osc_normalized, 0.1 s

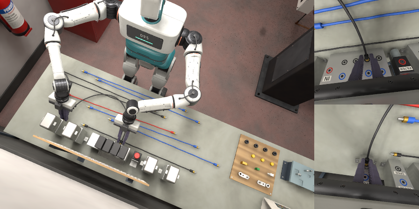R 660 -258 61, 42 0 -91, 0 100 0, 12. L 654 93 62, 57 0 -82, -1 100 -1, 21. Base. Camera 780 214 1241, -33 -1 -94, -37 92 12

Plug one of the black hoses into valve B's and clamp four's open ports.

[-0.029, -0.003, 0.000, 0.000, 0.000, 0.000, 0.99, 0.000, 0.000, 0.000, 0.000, 0.000, 0.000, 0.67, 0.000, 0.000, 0.000]
